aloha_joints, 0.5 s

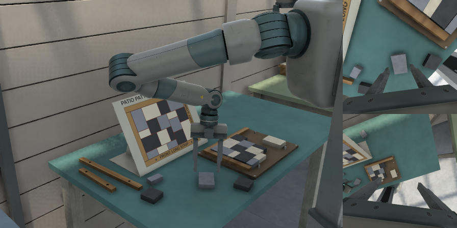R joints 107 38 -84 117 -71 98 -99, 498 -157 1358, 0 0 -100, 0 -100 0, 128. L joints 60 61 -112 137 -127 77 60, 259 314 941, -19 9 -98, -41 -91 0, 73. Torso joints 937. Base. Camera -786 847 1628, 87 -32 -38, -35 -94 1
[1.054, 1.070, -1.959, 2.394, -2.215, 1.343, 1.048, 0.57, 1.868, 0.669, -1.470, 2.041, -1.231, 1.715, -1.733, 1.00, 0.937, 0.000, 0.000, 0.000]

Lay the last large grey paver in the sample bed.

[0.986, 1.030, -1.965, 2.306, -2.269, 1.292, 1.039, 0.57, 1.868, 0.669, -1.470, 2.041, -1.231, 1.715, -1.733, 1.00, 0.937, 0.000, 0.000, 0.000]
